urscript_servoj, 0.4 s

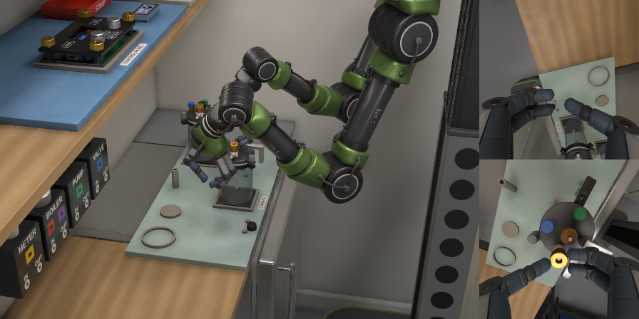R joints -43 22 106 -8 -88 -170, 486 134 211, 0 0 -100, -86 -50 0, 21, tips 0 -19 129, 12 19 131, -12 18 131. L joints 31 15 123 31 -107 148, 487 400 247, 1 0 -100, 95 -33 1, 13, tips 0 16 129, 12 -15 131, -12 -15 130. Torso joints 699. Base. Camera 124 1795 1117, 18 -85 -49, -98 -21 0
servoj([-0.7501, 0.3755, 1.8518, -0.1464, -1.5390, -2.9671]) # right
rq_move(213) # right
set_thumb([0.000, -0.019, 0.129]) # right
set_index([0.012, 0.019, 0.131]) # right
set_middle([-0.012, 0.018, 0.131]) # right
servoj([0.5387, 0.2685, 2.1483, 0.5452, -1.8679, 2.5815]) # left
rq_move(228) # left
set_thumb([0.000, 0.016, 0.129]) # left
set_index([0.012, -0.015, 0.131]) # left
set_middle([-0.012, -0.015, 0.130]) # left
set_torso([0.699])
set_base([0.000, 0.000, 0.0000])

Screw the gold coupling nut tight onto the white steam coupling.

servoj([-0.7492, 0.3729, 1.8463, -0.1465, -1.5317, -2.9658]) # right
rq_move(255) # right
set_thumb([0.000, -0.016, 0.130]) # right
set_index([0.012, 0.014, 0.131]) # right
set_middle([-0.012, 0.013, 0.131]) # right
servoj([0.5384, 0.2688, 2.1472, 0.5450, -1.8675, 2.5813]) # left
set_thumb([0.000, 0.015, 0.129]) # left
set_index([0.012, -0.015, 0.130]) # left
set_middle([-0.012, -0.014, 0.130]) # left
set_base([0.000, 0.000, -0.0001])
